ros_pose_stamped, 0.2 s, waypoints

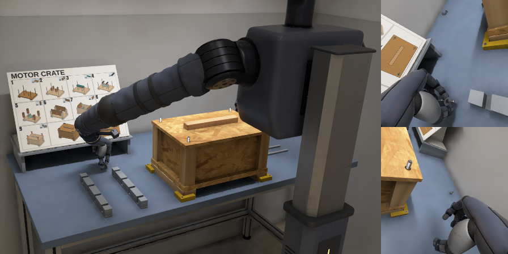R 604 -277 162, 0 0 -100, 71 70 0, 26, tips 15 18 124, 15 75 125, 6 44 74, -10 40 66, -21 39 59. L 625 347 24, 0 0 -100, -72 70 0, 5, tips 15 -31 124, 16 -58 126, 6 -44 71, -10 -40 63, -21 -39 57. Base. Camera -809 801 737, 81 -47 -35, -48 -87 4
right_pose: {position: {x: 0.6037, y: -0.2772, z: 0.1622}, orientation: {x: -0.388, y: -0.922, z: -0.001, w: 0.000}}
right_gripper: {position: 0.0261}
right_thumb: {thumb_x: 0.0152, thumb_y: 0.0183, thumb_z: 0.1240}
right_index: {index_x: 0.0154, index_y: 0.0748, index_z: 0.1252}
right_middle: {middle_x: 0.0057, middle_y: 0.0439, middle_z: 0.0742}
right_ring: {ring_x: -0.0098, ring_y: 0.0403, ring_z: 0.0661}
right_little: {little_x: -0.0210, little_y: 0.0394, little_z: 0.0592}
left_pose: {position: {x: 0.6252, y: 0.3470, z: 0.0240}, orientation: {x: 0.390, y: -0.921, z: 0.000, w: 0.000}}
left_gripper: {position: 0.0047}
left_thumb: {thumb_x: 0.0153, thumb_y: -0.0314, thumb_z: 0.1242}
left_index: {index_x: 0.0159, index_y: -0.0583, index_z: 0.1256}
left_middle: {middle_x: 0.0060, middle_y: -0.0439, middle_z: 0.0712}
left_ring: {ring_x: -0.0096, ring_y: -0.0400, ring_z: 0.0627}
left_little: {little_x: -0.0207, little_y: -0.0394, little_z: 0.0566}
base: {forward: 0.0000, left: 0.0000, turn_left: 0.000}

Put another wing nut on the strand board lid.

right_pose: {position: {x: 0.6034, y: -0.2772, z: 0.1626}, orientation: {x: -0.388, y: -0.922, z: -0.001, w: 0.000}}
right_gripper: {position: 0.0257}
right_thumb: {thumb_x: 0.0148, thumb_y: 0.0193, thumb_z: 0.1240}
right_index: {index_x: 0.0158, index_y: 0.0746, index_z: 0.1254}
right_middle: {middle_x: 0.0057, middle_y: 0.0439, middle_z: 0.0743}
right_ring: {ring_x: -0.0099, ring_y: 0.0403, ring_z: 0.0662}
right_little: {little_x: -0.0216, little_y: 0.0394, little_z: 0.0587}
left_pose: {position: {x: 0.6242, y: 0.3462, z: 0.0618}, orientation: {x: 0.390, y: -0.921, z: 0.000, w: 0.000}}
left_gripper: {position: 0.0000}
left_thumb: {thumb_x: 0.0163, thumb_y: -0.0441, thumb_z: 0.1213}
left_index: {index_x: 0.0177, index_y: -0.0474, index_z: 0.1216}
left_middle: {middle_x: 0.0060, middle_y: -0.0438, middle_z: 0.0689}
left_ring: {ring_x: -0.0097, ring_y: -0.0400, ring_z: 0.0605}
left_little: {little_x: -0.0207, little_y: -0.0395, little_z: 0.0546}
